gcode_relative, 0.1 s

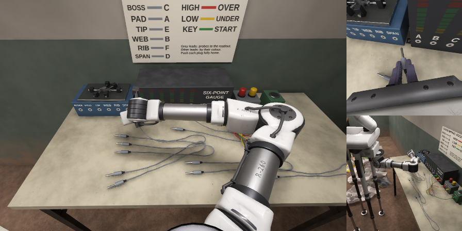R 667 346 877, 50 45 -74, 68 -73 1, 12. Base. Head 20 44. Camera 248 27 1367, 68 24 -69, 34 -94 0

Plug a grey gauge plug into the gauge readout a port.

G91 G1 X4.3 Y-2.3 Z-1.9 A0.0 B0.1 C-4.2 S0.0
